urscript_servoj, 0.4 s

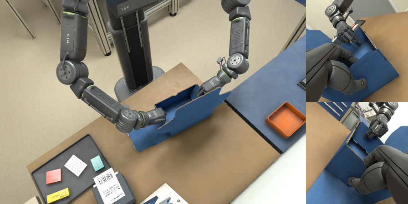R joints 42 34 -52 72 103 -64 -78, 521 -119 33, 2 26 -96, 2 96 26, 0, tips 15 32 104, 19 42 106, 7 42 104, -9 36 47, -18 35 42. L joints 54 39 -73 76 120 -50 -78, 520 90 54, 4 -31 -95, -4 95 -31, 17, tips 13 -27 103, 19 -56 105, 5 -56 105, -9 -38 50, -18 -34 46. Torso joints 802. Base. Camera 892 -281 938, -45 17 -88, 45 89 -6
servoj([0.7405, 0.6007, -0.9107, 1.2500, 1.8050, -1.1159, -1.3571]) # right
rq_move(255) # right
set_thumb([0.015, 0.032, 0.104]) # right
set_index([0.019, 0.042, 0.106]) # right
set_middle([0.007, 0.042, 0.104]) # right
set_ring([-0.009, 0.036, 0.047]) # right
set_little([-0.018, 0.035, 0.042]) # right
servoj([0.9451, 0.6830, -1.2809, 1.3338, 2.0928, -0.8761, -1.3659]) # left
rq_move(202) # left
set_thumb([0.013, -0.027, 0.103]) # left
set_index([0.019, -0.056, 0.105]) # left
set_middle([0.005, -0.056, 0.105]) # left
set_ring([-0.009, -0.038, 0.050]) # left
set_little([-0.018, -0.034, 0.046]) # left
set_torso([0.802])
set_base([0.000, 0.000, 0.0000])

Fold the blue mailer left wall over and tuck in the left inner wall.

servoj([0.7371, 0.5873, -0.9120, 1.2215, 1.8115, -1.1225, -1.3752]) # right
set_thumb([0.016, 0.050, 0.096]) # right
set_index([0.017, 0.032, 0.102]) # right
set_middle([0.004, 0.033, 0.098]) # right
servoj([1.0556, 0.6477, -1.4371, 1.3408, 1.9325, -0.8568, -1.1652]) # left
rq_move(203) # left
set_thumb([0.013, -0.026, 0.104]) # left
set_index([0.020, -0.057, 0.105]) # left
set_middle([0.006, -0.055, 0.105]) # left
set_ring([-0.009, -0.035, 0.049]) # left
set_little([-0.017, -0.034, 0.045]) # left
